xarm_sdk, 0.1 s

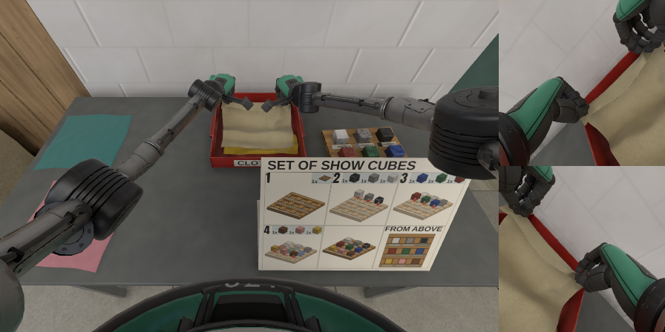R 706 -110 112, 39 -2 -92, 89 26 37, 0, tips 16 40 123, 21 55 124, 4 53 125, -13 50 122, -27 52 109. L 707 68 115, 38 1 -93, -90 25 -36, 0, tips 13 -41 124, 21 -49 125, 3 -50 125, -13 -47 122, -27 -49 109. Base. Head 0 54. Camera 80 0 619, 58 0 -82, 0 -100 0
right.set_servo_cartesian([706.5, -109.7, 111.6, 158.2, 6.7, 103.5])
right.set_gripper_position(0)
right.move_thumb(16.3, 39.7, 123.1)
right.move_index(21.4, 54.8, 124.5)
right.move_middle(4.1, 52.8, 125.1)
right.move_ring(-12.7, 49.8, 121.8)
right.move_little(-27.2, 51.8, 109.3)
left.set_servo_cartesian([707.4, 67.8, 115.0, -158.5, 5.9, -103.3])
left.set_gripper_position(0)
left.move_thumb(13.5, -41.3, 124.4)
left.move_index(21.1, -48.5, 125.1)
left.move_middle(3.4, -49.7, 125.5)
left.move_ring(-12.8, -47.2, 121.7)
left.move_little(-27.4, -49.2, 109.1)
base.move(0.0, 0.0, 0.0)
head.move(0.0, 54.0)

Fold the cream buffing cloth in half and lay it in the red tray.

right.set_servo_cartesian([705.6, -109.7, 99.1, 158.7, 6.6, 103.6])
right.move_thumb(16.1, 43.2, 121.6)
right.move_index(20.4, 52.7, 123.8)
right.move_middle(4.2, 52.3, 124.0)
right.move_ring(-12.7, 50.2, 121.9)
right.move_little(-27.1, 52.3, 109.3)
left.set_servo_cartesian([707.4, 67.8, 102.5, -159.0, 5.8, -103.3])
left.move_thumb(15.5, -51.4, 121.0)
left.move_index(20.3, -44.7, 123.5)
left.move_middle(3.9, -46.6, 124.0)
left.move_ring(-12.8, -47.9, 121.7)
left.move_little(-27.2, -49.7, 109.0)
base.move(0.0, -0.1, 0.0)
head.move(-0.2, 53.9)
